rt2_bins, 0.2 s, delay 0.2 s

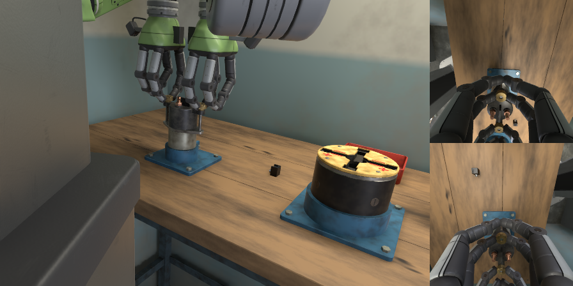R 430 -121 136, 0 1 -100, -89 46 0, 0, tips 18 -7 143, 18 5 142, -18 16 146, -18 -16 146. L 489 -14 135, 0 0 -100, 89 -46 0, 0, tips 18 9 143, 18 -3 142, -18 -16 146, -18 16 146. Camera -175 -173 274, 94 6 -34, 9 -99 7

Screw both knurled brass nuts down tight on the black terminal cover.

0 126 132 128 128 128 60 248 128 132 126 128 122 126 128 123 126 128 134 126 131 124 128 128 128 60 248 128 124 127 128 134 127 128 134 126 128 122 126
